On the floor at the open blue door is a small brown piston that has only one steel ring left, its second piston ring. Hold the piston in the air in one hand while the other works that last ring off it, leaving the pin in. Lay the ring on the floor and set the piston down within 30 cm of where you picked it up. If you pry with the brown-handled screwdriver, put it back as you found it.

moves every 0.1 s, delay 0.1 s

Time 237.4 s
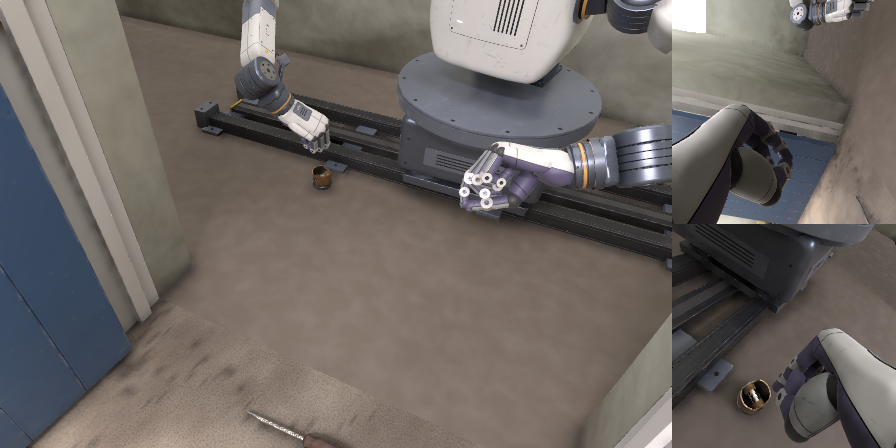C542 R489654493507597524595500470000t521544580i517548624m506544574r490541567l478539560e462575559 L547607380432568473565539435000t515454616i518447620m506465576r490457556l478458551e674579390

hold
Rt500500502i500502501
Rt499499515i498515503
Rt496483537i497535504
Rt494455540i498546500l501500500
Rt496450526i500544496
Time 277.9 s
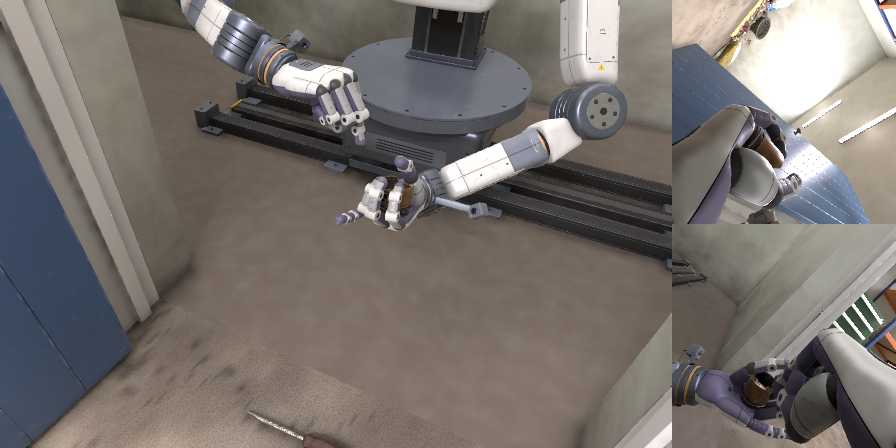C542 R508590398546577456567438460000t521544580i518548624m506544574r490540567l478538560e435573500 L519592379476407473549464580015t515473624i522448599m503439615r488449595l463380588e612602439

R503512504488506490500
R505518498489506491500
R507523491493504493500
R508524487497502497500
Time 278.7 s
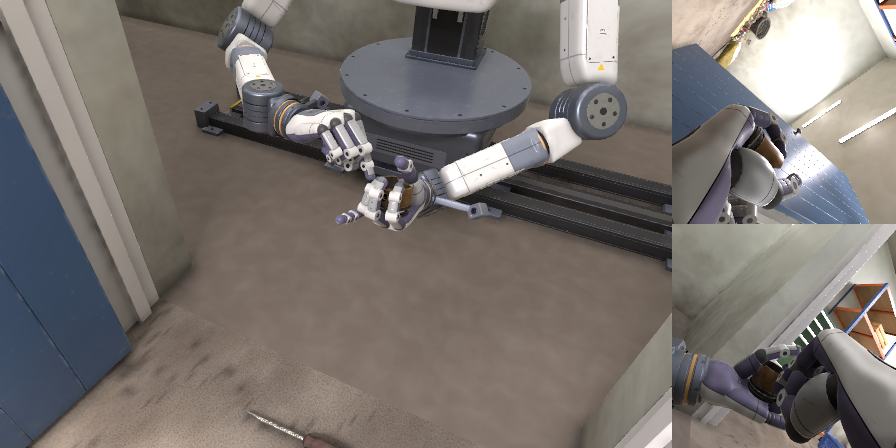C542 R511602394552559438551420467000t521544580i518548625m506544574r490540567l478538560e453595507 L519592379476407473549464580015t515473624i522448599m503439615r488449595l463380588e612602439

R502506497
R501502499
hold
hold
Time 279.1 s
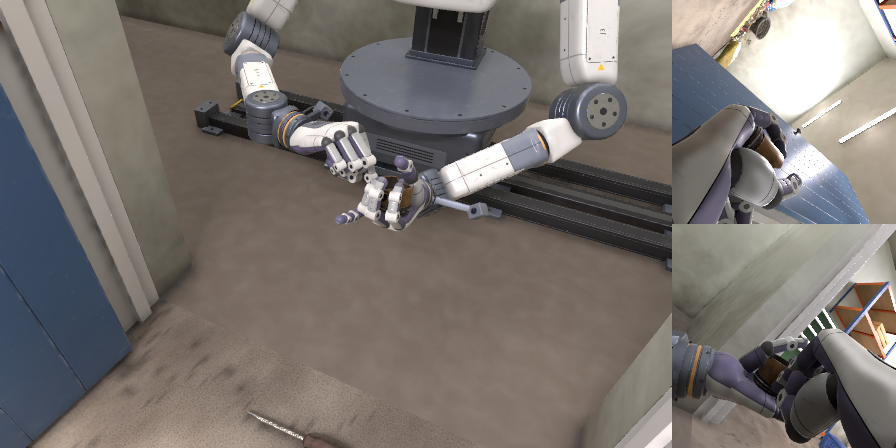C542 R513606391552559438551420467000t521544580i518548625m506544574r490540567l478538560e455597506 L519592379476407473549464580015t515473624i522448599m503439615r488449595l463380588e612602439

R501501498499500500500
R502502496
R503502496499500500500
R502501496
R502501497499500500500
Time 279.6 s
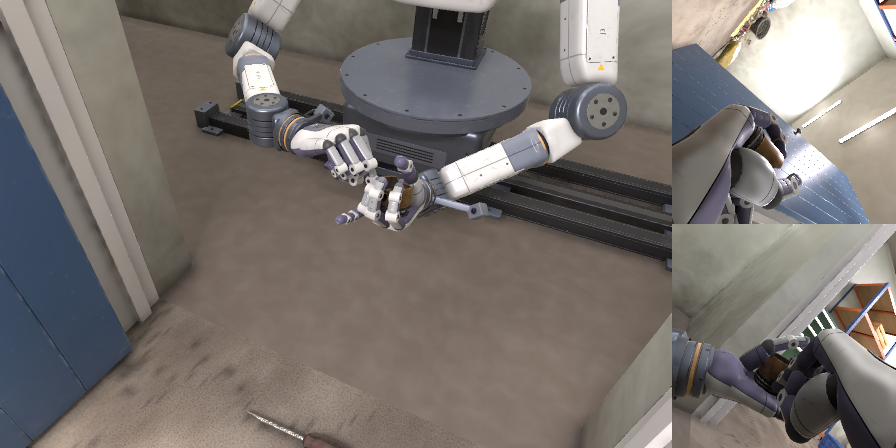C542 R514606390552558437551420468000t521544580i518548625m506544574r490540567l478538560e457597505 L519592379476407473549464580015t515473624i522448599m503439615r488449595l463380588e612602439

hold
R500500500
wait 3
R501500499
hold
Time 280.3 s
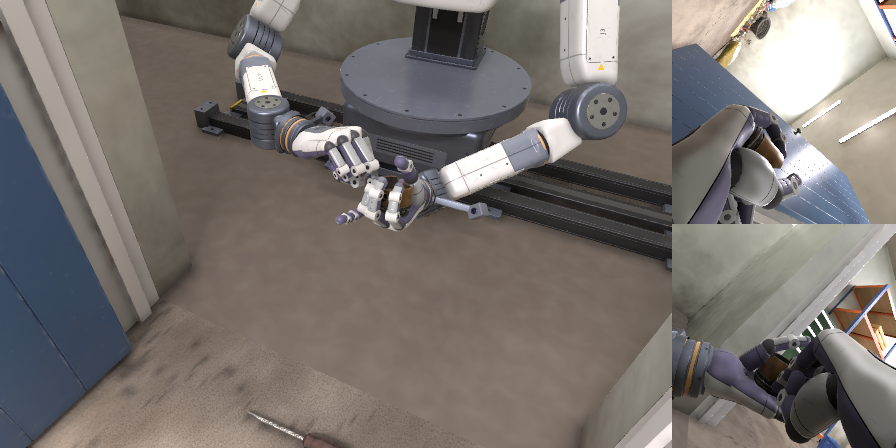C542 R514607389552557437551420469000t521544580i518548624m506544574r490540567l478538560e458598504 L519592379476407473549464580015t515473624i522448599m503439615r488449595l463380588e612602439

R502500499
R502500499i499501500
R502500498500500501500
hold
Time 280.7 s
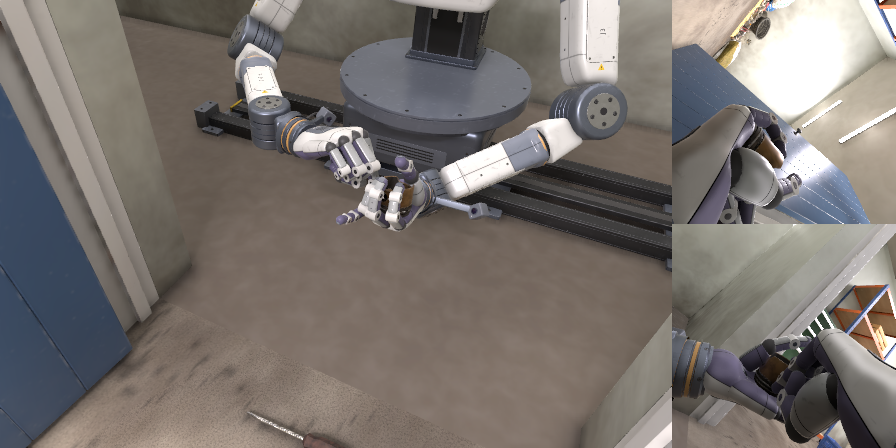C542 R514607389552557437551420469000t521544580i518546624m506544574r490540567l478538560e458598504 L519592379476407473549464580015t515473624i522448599m503439615r488449595l463380588e612602439

R501499499
Ri499503501
hold
hold
R501501499i499504501
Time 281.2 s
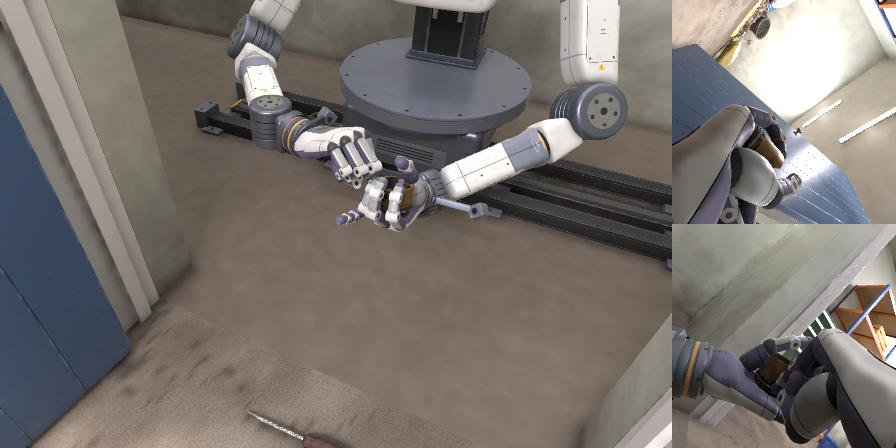C542 R515606388551558437552420469000t521544580i518544623m506544574r490540567l478538560e458597503 L519592379476407473549464580015t515473624i522448599m503439615r488449595l463380588e612602439

R502502498i499505502
R502502498
R502502498
Ri499506502
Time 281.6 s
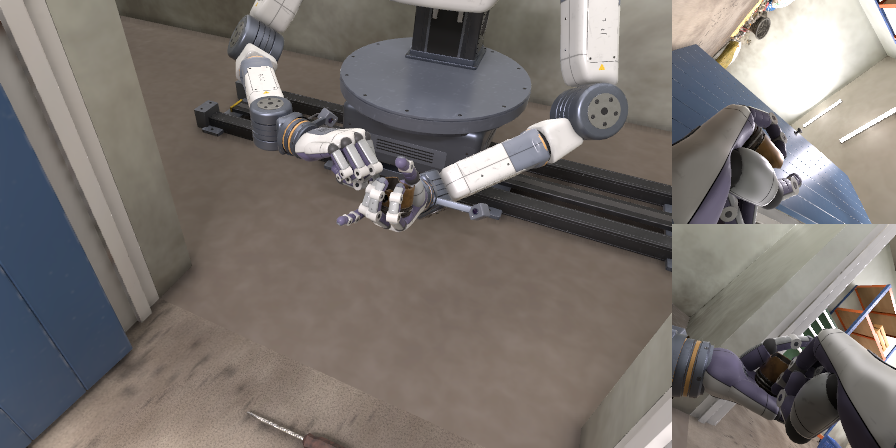C542 R515607388551558437552420469000t521544580i518545623m506544574r490540567l478538560e458597503 L520592378476407473548465580015t515473624i522448599m503439615r488449595l463380588e612602439

R501501498
Ri498507502
Ri498508502
Ri498509503
Ri498508502
R502502498
R502503497i498509503
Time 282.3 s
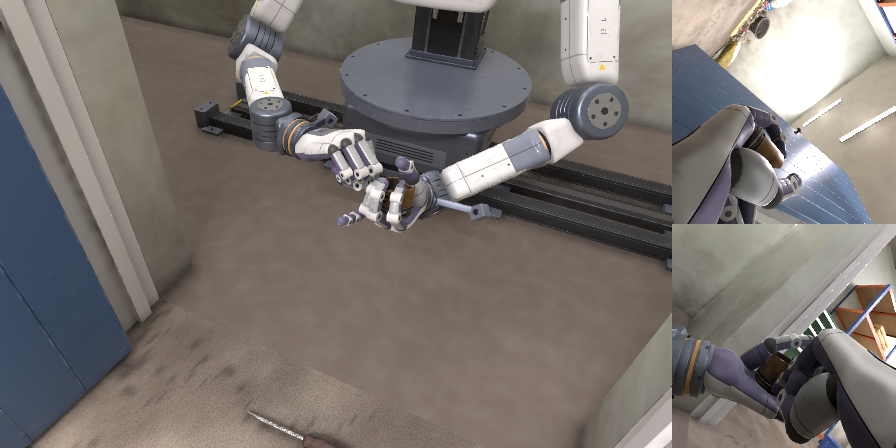C542 R515607388551558437552420469000t521544580i518545624m506544574r490540567l478538560e458597503 L520592378475407474548465580015t515473624i522448599m503439615r488449595l463380588e612602439

R502503497
Lt500501501
R501503498500501500500i498510503 Lt500502501
Ri498511503 Lt500502501
R501502497 Lt499498501
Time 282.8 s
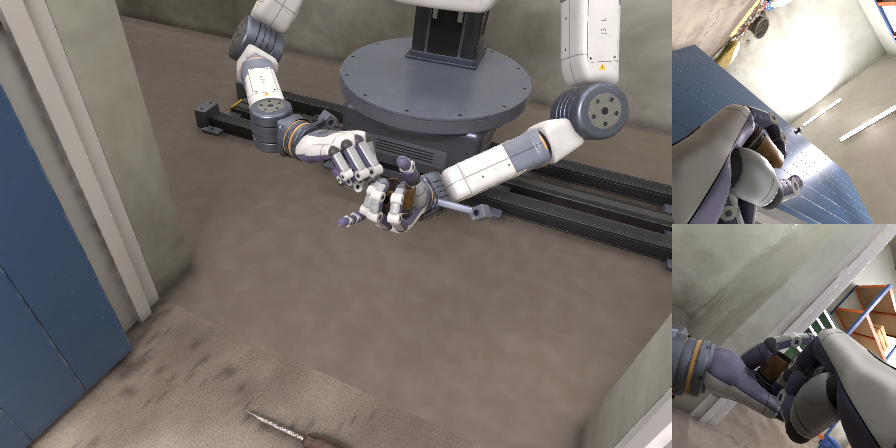C542 R515608388552558437551420469000t521544580i517546624m506544574r490540567l478538560e459598503 L520592378475407474548465581018t516476625i522448599m503439615r488449595l463380588e612602439

Lt498494500
Lt498490499
R501503497
R501505497
R501507496i498510502
